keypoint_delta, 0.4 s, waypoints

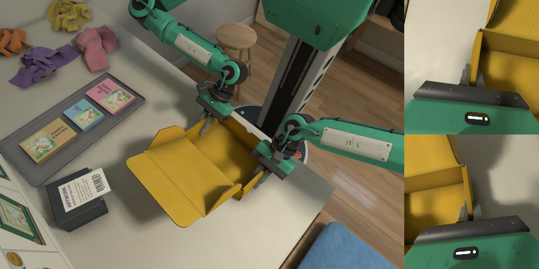R 28 671 471, -41 82 -39, -68 1 73, 9. L 188 683 292, -40 83 -38, -68 0 73, 9. Base. Camera 710, 4 83 55, 100 -5 0

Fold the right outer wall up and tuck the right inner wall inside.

R499509501499501502505501495 L503512500500496491494496498 B500500500
